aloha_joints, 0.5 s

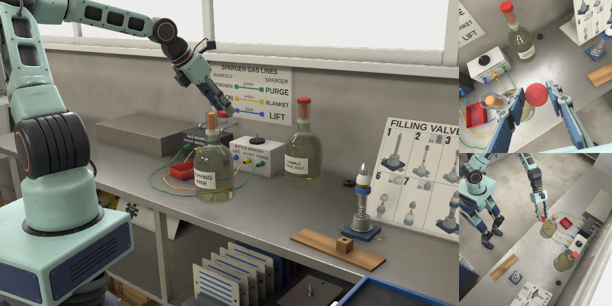R joints -65 46 -83 107 -129 -36 -4, 619 -32 1143, 52 -31 -79, -51 -86 1, 44. Torso joints 424. Camera -556 -679 1445, 84 45 -31, 46 -89 -4
[-1.127, 0.806, -1.447, 1.870, -2.257, -0.624, -0.071, 0.32, 0.424]

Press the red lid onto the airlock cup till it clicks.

[-1.193, 0.856, -1.430, 1.723, -2.270, -0.709, -0.010, 0.25, 0.424]
